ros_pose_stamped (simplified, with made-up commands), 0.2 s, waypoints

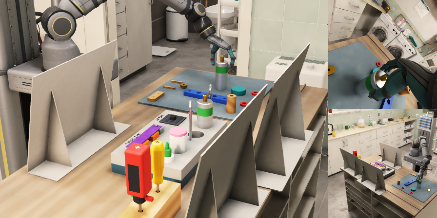R 515 376 110, 0 0 -100, 100 -2 0, 57, tips 13 5 105, 20 74 106, 6 74 105. Base. Camera 1123 -1329 689, -41 82 -39, 90 44 -1
pose: {position: {x: 0.5152, y: 0.3758, z: 0.1096}, orientation: {x: 0.713, y: 0.701, z: 0.000, w: 0.001}}
gripper: {position: 0.0569}
thumb: {thumb_x: 0.0129, thumb_y: 0.0047, thumb_z: 0.1047}
index: {index_x: 0.0203, index_y: 0.0743, index_z: 0.1057}
middle: {middle_x: 0.0056, middle_y: 0.0741, middle_z: 0.1055}
base: {forward: 0.0000, left: 0.0000, turn_left: 0.000}

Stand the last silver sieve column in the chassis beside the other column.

pose: {position: {x: 0.5155, y: 0.3758, z: 0.1049}, orientation: {x: 0.712, y: 0.702, z: 0.000, w: 0.002}}
gripper: {position: 0.0573}
thumb: {thumb_x: 0.0129, thumb_y: 0.0044, thumb_z: 0.1047}
index: {index_x: 0.0202, index_y: 0.0745, index_z: 0.1057}
middle: {middle_x: 0.0055, middle_y: 0.0743, middle_z: 0.1055}
base: {forward: 0.0000, left: -0.0001, turn_left: 0.000}
